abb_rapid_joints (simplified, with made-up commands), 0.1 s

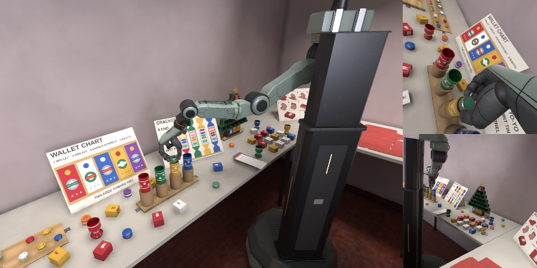R joints -109 54 44 -15 -73 24, -147 745 193, 5 -15 -99, 9 98 -15, 31, tips 20 29 149, 31 78 150, 8 79 150, -14 51 67. Torso joints 699. Base. Camera -1038 575 727, 91 3 -42, 2 -100 -2
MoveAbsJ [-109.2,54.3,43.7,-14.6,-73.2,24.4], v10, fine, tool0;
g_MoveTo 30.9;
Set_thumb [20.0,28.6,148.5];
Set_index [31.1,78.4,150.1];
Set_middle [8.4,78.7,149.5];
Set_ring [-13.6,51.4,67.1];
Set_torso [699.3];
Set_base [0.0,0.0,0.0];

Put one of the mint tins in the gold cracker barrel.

MoveAbsJ [-109.2,54.4,43.0,-14.7,-72.5,24.5], v30, fine, tool0;
g_MoveTo 16.4;
Set_thumb [21.3,39.5,146.5];
Set_index [29.7,72.4,148.1];
Set_middle [8.2,74.1,148.2];
Set_ring [-13.6,50.5,67.7];
